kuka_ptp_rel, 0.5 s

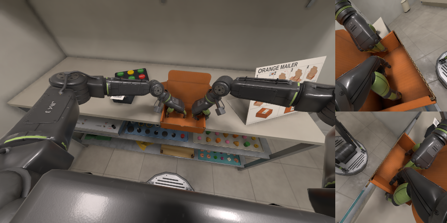R joints 92 36 -110 98 97 -57 -30, 443 -126 903, 1 -36 -93, 2 93 -36, 12, tips 15 28 123, 16 67 124, 6 44 68, -10 41 61, -21 40 55. L joints 82 29 -104 90 105 -38 -36, 458 10 876, 0 -1 -100, -7 100 -1, 57, tips 15 4 124, 15 -92 126, 6 -44 73, -10 -41 65, -22 -39 59. Torso joints 453. Base. Head 8 54. Camera 92 9 1413, 59 8 -80, 14 -99 0

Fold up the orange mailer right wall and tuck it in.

R: PTP_REL {A1 0.09, A2 0.18, A3 -0.21, A4 0.14, A5 -0.44, A6 -0.21, A7 0.23}
R: GRIP(0.1)
R: SET_thumb({thumb_x 0.1, thumb_y 7.4, thumb_z -2.5})
R: SET_index({index_x 0.3, index_y -8.1, index_z -1.3})
R: SET_middle({middle_x 0.1, middle_y 0.9, middle_z -1.7})
R: SET_ring({ring_x 0.2, ring_y 0.6, ring_z -2.4})
R: SET_little({little_x 0.4, little_y 0.8, little_z -1.4})
L: GRIP(53.1)
